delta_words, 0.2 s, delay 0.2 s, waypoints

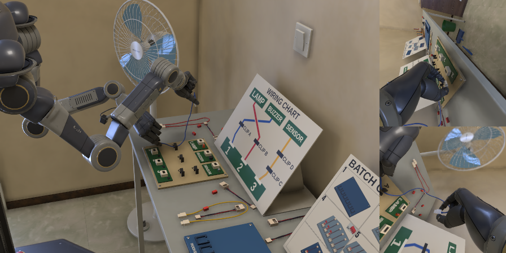R 22 624 1328, 66 73 20, -29 0 96, 3, tips 16 33 124, 16 58 126, 6 44 65, -10 42 58, -22 41 53. L -107 778 1303, 64 75 19, -28 0 96, 3, tips 15 -34 124, 15 -60 126, 7 -45 65, -10 -42 58, -22 -41 53. Base. Camera 814, 0 48 88, 100 -1 0

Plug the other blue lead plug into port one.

R right 4 down 30 near 16 tipnear 1 tipleft 2 close 3t500508498i501492498m500500500r501499499l500501500 L left 45 up 3 away 5 tipnear 1 tipleft 3 close 3t501493498i501507498m500500500r500500500l500500500 B500500500
